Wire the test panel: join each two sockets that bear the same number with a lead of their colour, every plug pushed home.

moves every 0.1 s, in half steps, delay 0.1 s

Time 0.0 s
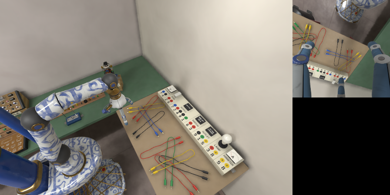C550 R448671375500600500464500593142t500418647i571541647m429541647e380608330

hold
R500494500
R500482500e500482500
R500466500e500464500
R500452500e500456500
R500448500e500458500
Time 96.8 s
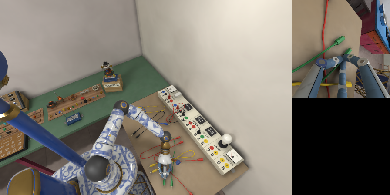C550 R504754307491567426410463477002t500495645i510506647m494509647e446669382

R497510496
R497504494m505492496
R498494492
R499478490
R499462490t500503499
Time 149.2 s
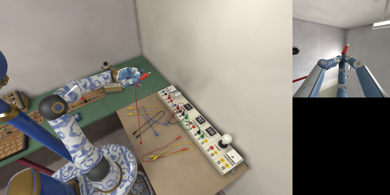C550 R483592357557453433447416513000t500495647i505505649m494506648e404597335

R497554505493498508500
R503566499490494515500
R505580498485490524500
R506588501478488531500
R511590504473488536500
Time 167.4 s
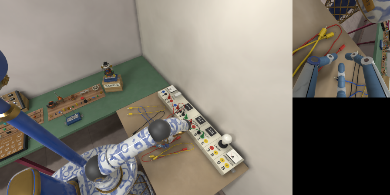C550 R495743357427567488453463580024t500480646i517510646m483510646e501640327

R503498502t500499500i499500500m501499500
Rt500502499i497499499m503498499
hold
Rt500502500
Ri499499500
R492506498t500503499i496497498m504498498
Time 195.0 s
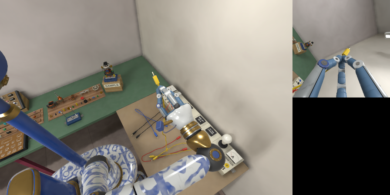C550 R506592338453480586576442528000t500494648i504504648m493505649e460607255

R516510442493498505500
R515510444494500506500
R514508450494500506500t500511495i489492493m512492493
R510506457495500504500t500508496i492493495m509493495
R508506470497500505500e505518482
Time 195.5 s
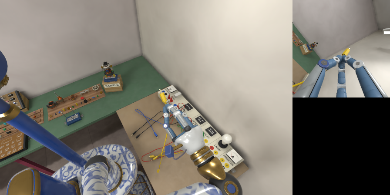C550 R510595322454482587579448531000t500494648i504504648m493505649e460611251

R505504478497500505500e506520481
R505500487
hold
R499500502
hold
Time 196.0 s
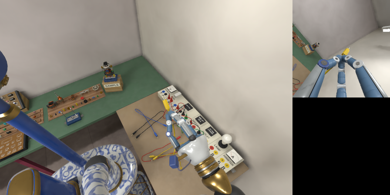C550 R512596317454483587581451533000t500494649i505504649m493505649e461614247

R500504500
R502524501497498496500
R502548501494498490500
R503568502487496482500
R506580501481494473500t500510495i490493493m511493493
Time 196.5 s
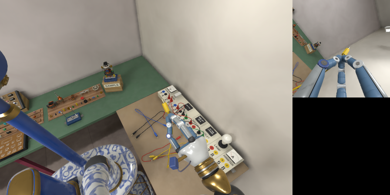C550 R512602317453486587579449534000t500494649i505504649m493505649e462615247

R511584504476492466500t500511495i488492493m512492493
R513586505473492462500t500512494i487491492m513492492
R516582504472492459500i486490491m514491491
R519578506470492458500t500513493i485490490m515490490
R525574509470492458500
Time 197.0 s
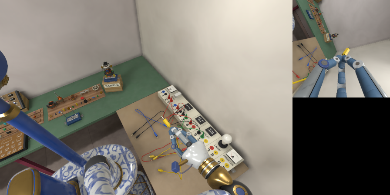C550 R515626317448521583557436552000t500494648i504504649m493505649e468617250

R526570510470490458500
R529568509470492458500
R531566510470492458500
R534562512469492457500
R539560512470492456500
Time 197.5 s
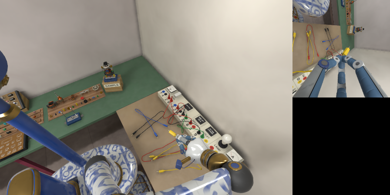C550 R522647319457561567525437573000t500494648i504504649m493505649e471613257

R539556512471492457500
R539556512471492457500e494480524
R542558514470492456500
R544556515470492456500t500513493
R546558516471492457500
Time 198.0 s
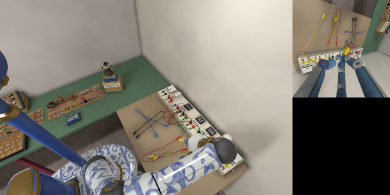C550 R535665322483589543495456590000t500494648i504504649m493505649e470608264

R547558515470492458500
R551558515471494457500
R552558517471494457500
R553560516471492457500
R557562518471492457500
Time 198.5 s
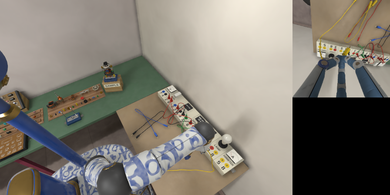C550 R549681325518597517475488596000t500494648i504504649m493505649e470603274

R562564521473494458500
R566564521475494459500e537510562
R572566524478494465500
R577566527482496471500
R581566531490498481500
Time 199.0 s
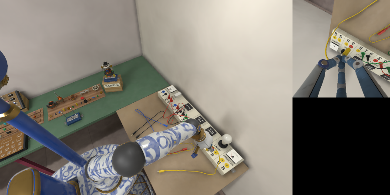C550 R568699330551586497468522592000t500494648i504504649m493505649e479605290

R578568532
R563570523
R541566516
R522552510
R509538505
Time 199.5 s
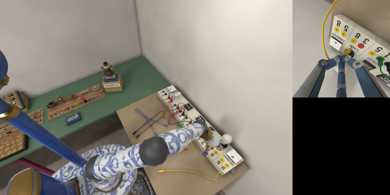C550 R587717337557582494469529590000t500494648i504504649m493505649e496622300

R502522501t500512494i487490491m514491491e512516500
R501512498t500509496i491492494m510493494
Rt500508496i492493495m509494495
hold
hold
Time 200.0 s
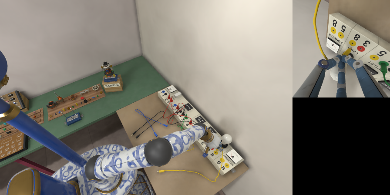C550 R588723338558581494469529591000t500494649i505505649m493505649e499626300

R494504499494500494500i491493494
R489510499488500489500
R487512499487500486500
R488512498487500486500
R492508498491500491500
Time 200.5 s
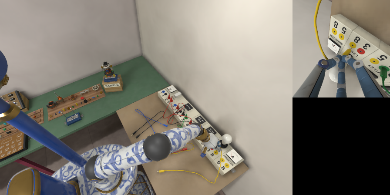C550 R586725337563577489471537589000t500494649i505505649m493505649e498625305

R496504500496500495500
hold
hold
R500500500
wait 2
R500502500
